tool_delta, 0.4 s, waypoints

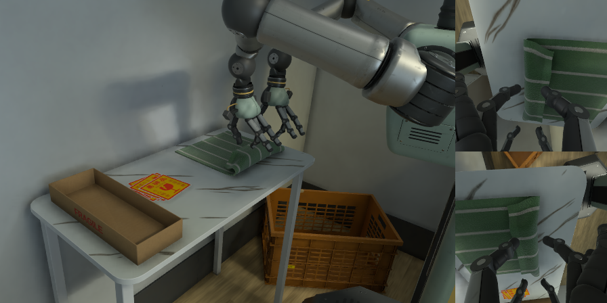R 170 427 1126, -2 99 -14, 79 -7 -61, 39, tips 0 -29 145, 23 102 129, 0 27 146, -23 98 133. L 82 426 1017, 13 99 4, -77 7 64, 33, tips 0 26 145, 23 -103 129, 0 -25 147, -23 -102 130. Base. Camera 516, 3 41 91, 100 -6 0

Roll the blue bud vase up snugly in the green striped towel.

R491523502497494500520t500489500i500500500m500511500r500504496 L486477502504494501519t500511500i500501501m500489500r500499499 B500500500
